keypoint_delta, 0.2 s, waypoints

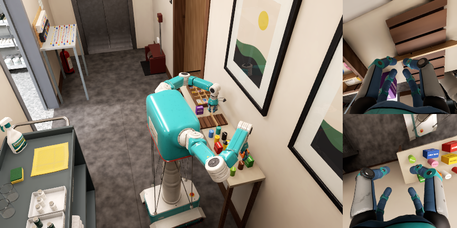R 379 1147 981, 1 100 0, 72 0 70, 59, tips 0 -36 123, 36 0 123, 0 36 123, -36 0 123. L 327 1345 1636, -1 100 0, 65 1 -76, 23, tips 0 18 123, 18 0 124, 0 -18 123, -18 0 123. Base. Camera 2276, 0 65 76, 100 1 0

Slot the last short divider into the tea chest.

R500500500496500497503500503t500501500i500500500m500500500r500500500 L507501457509500505496501490t500500499i500500500m500499500r500500500 B500500500
